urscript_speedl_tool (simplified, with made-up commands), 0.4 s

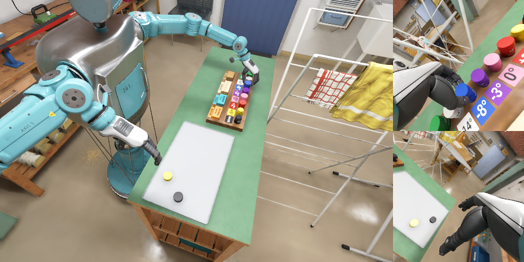R -143 490 307, 0 100 0, 95 0 -32, 96, tips 15 -12 123, 21 106 124, 4 106 125. L 338 719 959, 0 100 -1, -87 0 49, 31, tips 16 -23 124, 24 -69 126, 6 -69 125. Base. Camera 797, 3 78 63, 100 -4 0

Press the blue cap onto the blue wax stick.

right: speedl(in_tool([0.000, 0.000, 0.000, 0.00, 0.00, 0.00]), a=5)
right: rq_move(0)
right: set_thumb([0.000, 0.000, 0.000])
right: set_index([0.000, 0.000, 0.000])
right: set_middle([0.000, 0.000, 0.000])
left: speedl(in_tool([-0.001, 0.000, 0.024, -0.01, 0.03, 0.00]), a=5)
left: rq_move(214)
left: set_thumb([0.000, 0.000, 0.000])
left: set_index([0.000, 0.000, 0.000])
left: set_middle([0.000, 0.000, 0.000])
set_base([0.000, 0.000, 0.000])
